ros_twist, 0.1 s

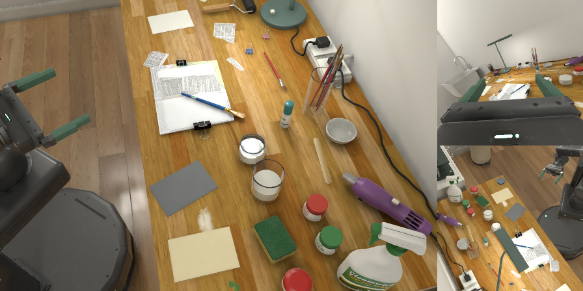R 183 -276 333, 96 -28 -7, -29 -92 -28, 110. Camera -77 -783 871, 48 30 -82, 53 -85 0

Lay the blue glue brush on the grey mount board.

twist: {linear: {x: 0.043, y: -0.009, z: -0.020}, angular: {x: 0.08, y: 0.04, z: -0.17}}
gripper: {position: 0.103}
